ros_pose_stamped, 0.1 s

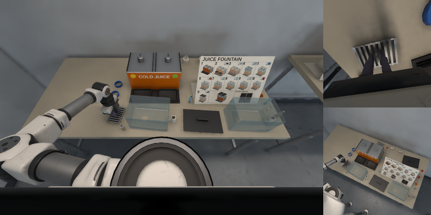R 633 287 31, 0 0 -100, 98 -20 0, 20. Base. Head 0 58. Camera 239 0 725, 53 0 -85, 0 -100 0
pose: {position: {x: 0.6328, y: 0.2867, z: 0.0308}, orientation: {x: -0.774, y: -0.633, z: -0.003, w: 0.001}}
gripper: {position: 0.0199}
base: {forward: 0.0000, left: 0.0000, turn_left: 0.000}
head: {pan: 0.000, tilt: 1.011}

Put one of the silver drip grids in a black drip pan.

pose: {position: {x: 0.6327, y: 0.2867, z: 0.0310}, orientation: {x: -0.774, y: -0.634, z: -0.003, w: 0.000}}
gripper: {position: 0.0000}
base: {forward: 0.0001, left: -0.0001, turn_left: 0.000}
head: {pan: 0.000, tilt: 1.010}
